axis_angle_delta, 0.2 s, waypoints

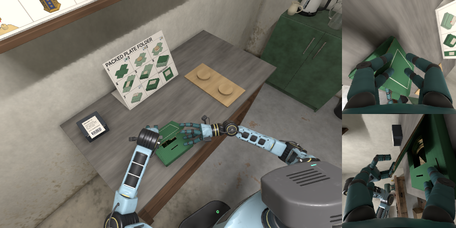R 489 -23 924, 44 88 -17, -10 -14 -98, 112, tips 18 -67 131, 19 66 130, -19 65 131, -19 -66 131. L 552 113 934, 43 -23 -87, 78 -39 49, 25, tips 19 21 131, 19 -20 130, -19 -19 130, -19 20 130. Base. Camera 146 249 1745, 48 -28 -83, -51 -86 0

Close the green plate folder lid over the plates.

right position: 0.0 0.1 -0.8; rotation: 0.05 0.95 0.31 1.1; thumb: 0.0 0.1 0.0; index: 0.0 2.9 -1.7; middle: 0.0 1.0 -0.4; ring: 0.0 0.0 0.0
left position: -1.0 -1.1 -1.4; rotation: 0.37 0.79 0.49 12.2; gripper: 2.9; thumb: 0.0 0.1 0.1; index: 0.0 -0.3 0.1; middle: 0.0 -0.8 0.2; ring: 0.0 0.3 0.1
base: 0.0 0.0 0.0
